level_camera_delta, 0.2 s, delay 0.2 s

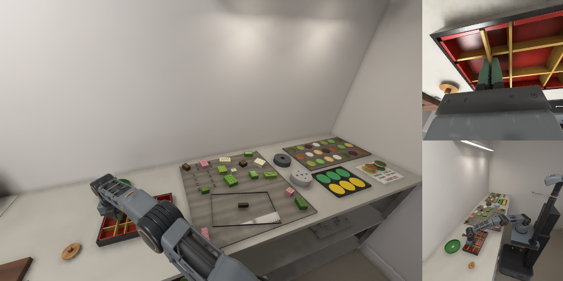R -411 650 433, -1 100 0, 96 1 27, 3. Base. Head -18 31. Camera 691, 0 51 86, 100 0 0

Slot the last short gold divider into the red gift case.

R500513500500500500497 B500500500
